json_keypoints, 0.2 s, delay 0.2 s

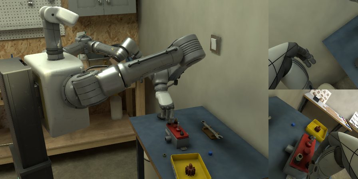R 496 -171 78, -3 -7 -100, -42 -90 8, 1, tips 18 38 121, 19 63 123, 7 48 68, -12 46 60. L 603 129 182, 0 0 -100, -95 31 0, 69, tips 12 -8 134, 25 -93 136, 7 -93 135, -11 -43 71. Base. Camera -232 -1016 692, 50 78 -37, 83 -55 -4
{"right": {"points": [499.6, -162.2, 198.0, 500.9, -161.1, 77.5, 491.9, -180.3, 79.1], "thumb": [17.7, 38.0, 121.4], "index": [18.8, 62.6, 123.3], "middle": [7.2, 48.2, 67.5], "ring": [-11.6, 46.4, 59.8]}, "left": {"points": [603.4, 129.0, 301.8, 561.0, 142.3, 181.9, 645.3, 115.2, 181.7], "thumb": [11.6, -8.3, 134.2], "index": [25.4, -93.2, 135.6], "middle": [6.9, -93.0, 135.5], "ring": [-10.9, -43.5, 71.0]}, "base": [0.0, 0.0, 0.000]}

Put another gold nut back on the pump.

{"right": {"points": [503.7, -165.2, 196.4, 504.9, -164.8, 76.0, 487.6, -174.8, 77.5], "thumb": [17.5, 44.1, 119.5], "index": [19.8, 56.4, 120.3], "middle": [7.2, 48.2, 67.9], "ring": [-11.6, 46.2, 60.0]}, "left": {"points": [603.1, 128.7, 302.0, 560.6, 142.3, 182.1, 645.1, 115.1, 181.9], "thumb": [11.3, -8.5, 134.2], "index": [25.4, -93.4, 135.6], "middle": [6.8, -93.2, 135.5], "ring": [-10.9, -43.3, 70.6]}}
